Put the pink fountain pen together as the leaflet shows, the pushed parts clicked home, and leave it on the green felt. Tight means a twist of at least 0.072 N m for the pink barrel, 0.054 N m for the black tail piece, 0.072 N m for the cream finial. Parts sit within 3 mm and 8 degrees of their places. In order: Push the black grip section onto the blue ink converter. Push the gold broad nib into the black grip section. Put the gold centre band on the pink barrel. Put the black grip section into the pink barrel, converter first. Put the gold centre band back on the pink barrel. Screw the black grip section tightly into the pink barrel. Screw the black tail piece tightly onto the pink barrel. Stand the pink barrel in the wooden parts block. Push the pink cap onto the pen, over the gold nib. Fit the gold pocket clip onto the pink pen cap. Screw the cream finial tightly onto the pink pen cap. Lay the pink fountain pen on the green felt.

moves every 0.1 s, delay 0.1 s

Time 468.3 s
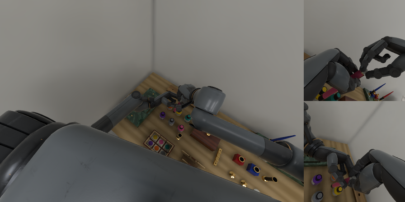C560 R536627321501600503487497599005t516535623i524555625m506558624r486543556e612591242 L537637323587502450450502413006t516465623i524442624m506443624r487458557e424619262 E520560

Rt504521492i499490496m500488494
Rt504524490i499489495m500486493
Rt505526489i499487495m500485493
R500500500500501500500t505528487i499486494m500484492
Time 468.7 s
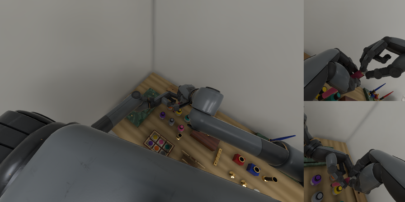C560 R536627321501600503490497599004t515536623i524555624m506558624r486543556e611591242 L537637323587502450450502413006t516465623i524442624m506444624r486458556e424619262 E520560

R500500500500506500500
R500500500499511500500t505527488
R500500500499513500500
R500500500500513500500e492507507
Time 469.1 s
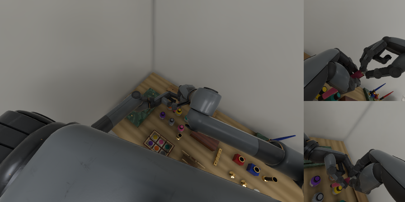C560 R536627321501600502499498600004t515536623i524555624m506559625r486543556e609593243 L537637323587502450450502413006t516465622i524442624m506444624r486458556e424619262 E520560

R500500500500508499500
hold
Rt508527488i499488495m500483491
hold
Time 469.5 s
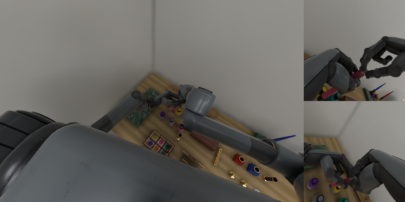C560 R536627321502600502511498599004t514536623i524554624m506559625r486543556e607595245 L537637323587502450450502413006t517465622i525442624m506444624r486458556e424619262 E520560

hold
hold
R500500499500501500500
R500500499500508500500
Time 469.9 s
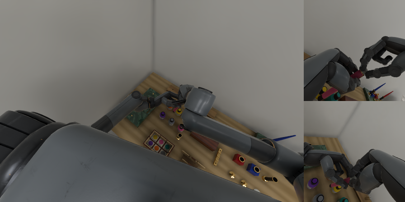C560 R536627321502600502511498599004t514536623i524554624m506559625r486543556e607595246 L537637323587502450450502413006t517465622i525442624m506443624r486458556e424619262 E520560

R500500500500514500500
R499500500500510500500 Lt505474489
hold
hold
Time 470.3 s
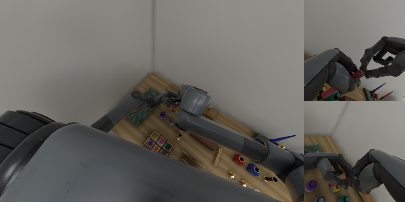C560 R536627321502600502524497597003t516536623i524553624m506559625r486543556e604598247 L537637323587502450450502413006t517465622i525442624m506444624r486458556e424619262 E520560

Rt507527488i499490496m500482490
hold
hold
hold
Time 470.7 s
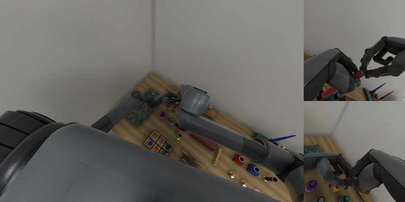C560 R536627321502600502524497597003t517537623i524552624m506559625r486543556e603598247 L537637323587502450450502413006t517465622i525442624m506444624r486458556e424619262 E520560

hold
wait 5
Rt504526488i499491496m500481489
R500500499499499500500
R500500499499492500500
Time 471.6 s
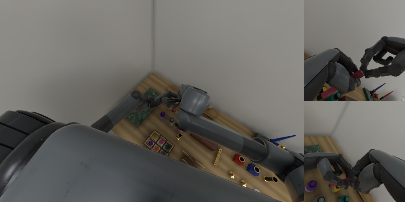C560 R536627321502600502524497597002t517537623i524552624m506559625r486543556e603598247 L537637323587502450450502413006t517465622i525442624m506444624r486458556e424619262 E520560

R501500499500485500500
R501500499500482500500
R501500499500482500500
R500500499500488500500
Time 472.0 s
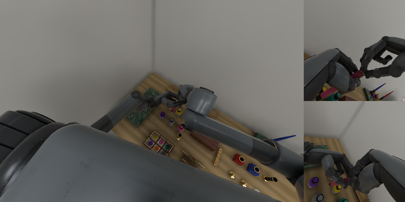C560 R536627321502600502503498600002t518537623i524553624m506559624r486543556e608595245 L537637323587502450450502413006t517465622i524442624m506444624r486458556e424619262 E520560

hold
hold
Rt502526489
hold
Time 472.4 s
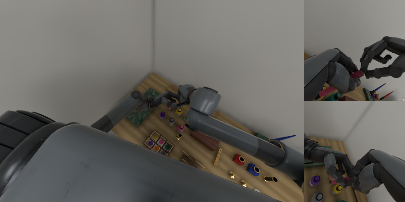C560 R536627321502600503496497600002t518537623i524553624m506559624r486543556e610593243 L537637323587501450450502413004t517464622i524442624m506446623r486458556e424619262 E520560

hold
Lt504476490m500510495
R500500500 Lt502488497i499507498m500505498
Rt501526488 Lt500501500i500499500m500501500
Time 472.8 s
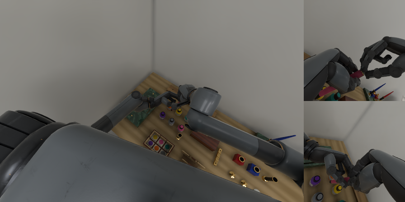C560 R536627321502600503496497600002t518537623i524553624m506559624r486543556e610593243 L537637324587501450450502413004t517464622i524442624m506446624r486458556e424619262 E520560

Lm500499500
L500499500499500501500t500501499i500498499m500499499
Lt500501500i500498500m500498499
L500500500500500500500t500502500i500497500m500497499
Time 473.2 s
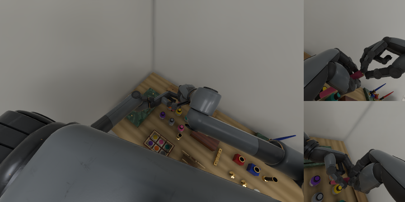C560 R536627321502600503496498600002t517537623i524552624m506559624r486543556e610593243 L537637324587502450450501413009t517468622i525440624m506443624r486458556e423619262 E520560

Lt500508501i501491501m500488500r500501504
Rt501526488i500492497 Lt501510501i501493501m500486500r500501505
Lm500490501r500501505
Lt500502500i500498500m500497501r500501506
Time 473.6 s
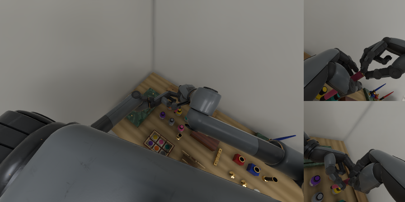C560 R536627321502600502496498600002t517537623i524552624m506559624r486543556e610593243 L537637324587501450450501413027t517475623i525432625m506431624r487459560e424619262 E520560

Lr500501505
Lr500501504
Lr500500502
hold
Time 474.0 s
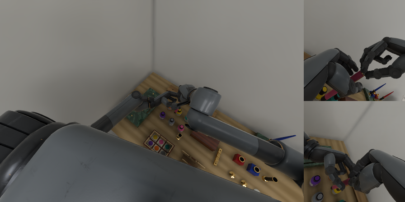C560 R536627321502600502496498600002t517537623i524552624m506559624r486543556e610593243 L537637324587502450450501413028t517476623i526431624m506431625r487460566e424619262 E520560

R499499500499500497500 Lr500500501
R499499500498500495500e497496512
R499500500498500496500
hold
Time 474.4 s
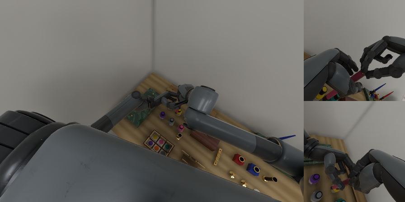C560 R536627321506600501496500600002t517537623i524552624m506559624r486543556e609592246 L537637324587502450450501413028t517476623i526431624m506431625r487460567e424619262 E520560

R500500499
hold
hold
Rt501526488i500494497m500480488
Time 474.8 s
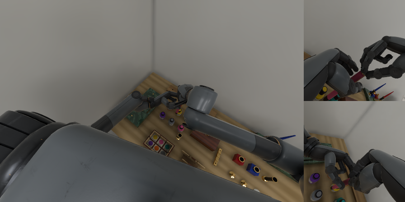C560 R536627321507600500496500600002t517537623i524552624m506559624r486543556e609592247 L537637324587502450450501413028t517476623i526431624m506431625r487460567e424619262 E520560

hold
Lt500496500i500504500m500505500
L500500500501500500500
Lt500496500i500504500m500505500
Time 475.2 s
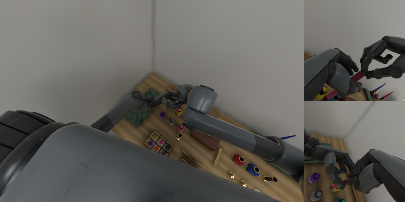C560 R536627321507600500496500600002t517537623i524552623m506559624r486543556e609592247 L537637324587502450450501413025t517474623i525433625m506433625r487460567e424619262 E520560

Lt500497500i500505500m500506500
Lt500497500m500505500
Lt500497500i500505500m500506500
Lt500497500i500505500m500506500
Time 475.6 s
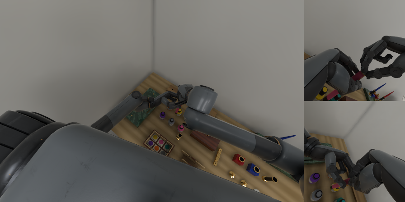C560 R536627321507600500496500600002t517537623i524552623m506559624r486543556e609592247 L537637324587502450450502413015t517470623i525438625m506439625r487460567e424619262 E520560

Lt500501500i500505500m500501499
Lt500499500i500501500m500502499
Lt501487497i500505498m500506497r500500499
Lt503474491i499511495m500512494r500500497
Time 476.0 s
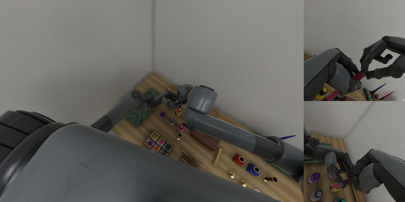C560 R536627321507600500496500600002t517537623i524552623m506559624r486543556e609592247 L537637324587502450450502413014t517471624i525441625m506441625r487460567e424619262 E520560

Rt500525488i500495498 Lt504467486i499516494m500516492
Li499515494r500500497
Lt504469486i499516493m500516492r500500497
Lr500500497
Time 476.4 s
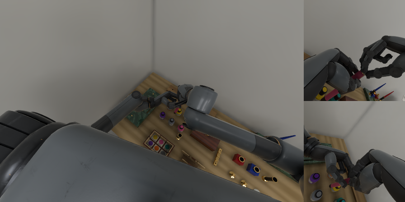C560 R536627321507600500496500600002t516537622i524552623m506560625r486543556e609592247 L537637324587502450450502413009t517467623i525441624m506442624r487460563e424619262 E520560

Lr500500497
hold
Lr500500497
hold
Rt500513495i500498499m500488494
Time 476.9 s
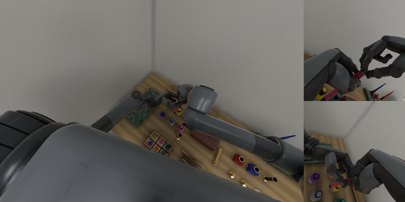C560 R536627321507600500496500600002t516537622i524552623m506560625r486543556e609592247 L537637324587502450450502413009t517467623i525442624m506443624r487460559e424619262 E520560

Rt501500500i500499500m500499500 Lr500499499
R500500500t500499500i500501500m500501500
Rt500499500i500502500m500501500
Rt500499500i500502500m500502500 Lr500499499
Rt500498500i500503500m500502500
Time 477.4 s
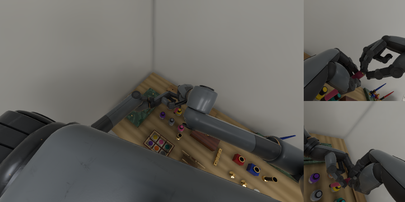C560 R536627321507600500496500600006t516535623i524553624m506562625r486543556e609592247 L537637324587502450450502413009t517467623i525442624m506443624r487459558e424619262 E520560

R501500500500498501500t500495500i501509500m500504499r500499504
R502499500500494502500i501511500m500504499r500499505
R503499500500490503500t501497501i501511501m500502500r500499505
R503500500500488503500i500504501m500499500r500499505
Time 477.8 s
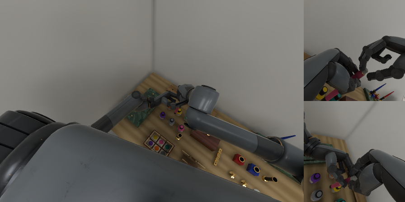C560 R536627321505600500492500600016t516531623i525561623m506565624r487542559e610591245 L537637324587502450450502413008t517467623i525442624m506443624r487458557e424619262 E520560

R503500501500488503500i500500501r500499505
R502499501500489503500m500498500r500499504
R501499500500493502500
R501500500500497501500
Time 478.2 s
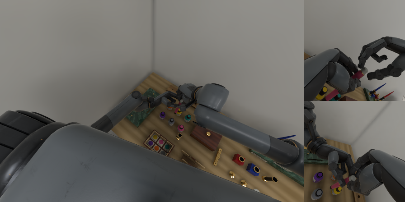C560 R537627321501600501474499597018t517530624i525565625m506565624r487541565e614587242 L537637324587502450450502413008t517467623i525442624m506443624r487458557e424619262 E520560

Rr500500501
R500500500t500499500
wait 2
R499500500t500506500i500495500m500495500
R498501500
